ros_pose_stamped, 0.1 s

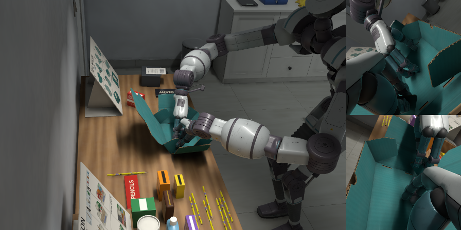R 730 -34 22, 1 1 -100, 41 91 1, 86, tips 22 3 153, 30 110 155, 6 109 154. L 781 116 65, 37 -17 -92, 6 99 -16, 0, tips 20 -49 153, 33 -65 155, 7 -67 153. Base. Camera 1208 1431 1147, -23 -79 -56, -97 24 7
right_pose: {position: {x: 0.7301, y: -0.0336, z: 0.0220}, orientation: {x: 0.211, y: 0.977, z: 0.004, w: 0.002}}
right_gripper: {position: 0.0860}
right_thumb: {thumb_x: 0.0219, thumb_y: 0.0030, thumb_z: 0.1530}
right_index: {index_x: 0.0299, index_y: 0.1098, index_z: 0.1546}
right_middle: {middle_x: 0.0064, middle_y: 0.1089, middle_z: 0.1539}
left_pose: {position: {x: 0.7810, y: 0.1159, z: 0.0650}, orientation: {x: 0.013, y: 0.979, z: -0.082, w: 0.188}}
left_gripper: {position: 0.0000}
left_thumb: {thumb_x: 0.0199, thumb_y: -0.0488, thumb_z: 0.1527}
left_index: {index_x: 0.0327, index_y: -0.0654, index_z: 0.1552}
left_middle: {middle_x: 0.0066, middle_y: -0.0666, middle_z: 0.1528}
base: {forward: 0.0000, left: 0.0000, turn_left: 0.000}

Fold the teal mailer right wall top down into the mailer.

right_pose: {position: {x: 0.7296, y: -0.0366, z: -0.0028}, orientation: {x: 0.212, y: 0.977, z: 0.003, w: 0.002}}
right_gripper: {position: 0.0841}
right_thumb: {thumb_x: 0.0217, thumb_y: 0.0065, thumb_z: 0.1536}
right_index: {index_x: 0.0295, index_y: 0.1112, index_z: 0.1548}
right_middle: {middle_x: 0.0060, middle_y: 0.1102, middle_z: 0.1539}
left_pose: {position: {x: 0.7664, y: 0.1135, z: 0.0471}, orientation: {x: 0.020, y: 0.977, z: -0.111, w: 0.183}}
left_gripper: {position: 0.0006}
left_thumb: {thumb_x: 0.0257, thumb_y: -0.0792, thumb_z: 0.1391}
left_index: {index_x: 0.0287, index_y: -0.0430, index_z: 0.1441}
left_middle: {middle_x: 0.0066, middle_y: -0.0603, middle_z: 0.1497}
base: {forward: 0.0000, left: -0.0001, turn_left: 0.000}
